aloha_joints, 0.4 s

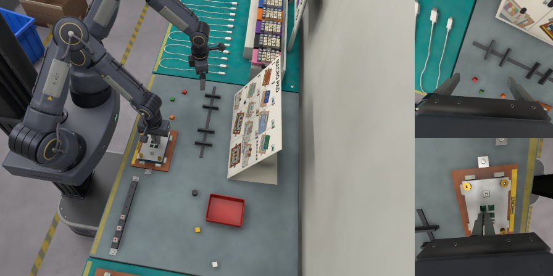R joints -76 72 -56 113 60 45 77, 357 7 849, 0 0 -100, -100 0 0, 3. L joints -4 33 -19 97 -13 48 16, 478 299 926, 0 0 -100, 34 -94 1, 110. Torso joints 537. Base. Camera 636 -608 1912, -7 53 -85, 99 16 2
[-0.071, 0.575, -0.326, 1.695, -0.222, 0.831, 0.288, 1.00, -1.322, 1.260, -0.981, 1.967, 1.040, 0.787, 1.339, 0.03, 0.537, 0.000, 0.000, 0.000]

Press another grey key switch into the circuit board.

[-0.072, 0.572, -0.326, 1.698, -0.223, 0.830, 0.289, 1.00, -1.327, 1.260, -0.981, 1.970, 1.041, 0.782, 1.341, 0.16, 0.538, 0.000, 0.000, 0.000]
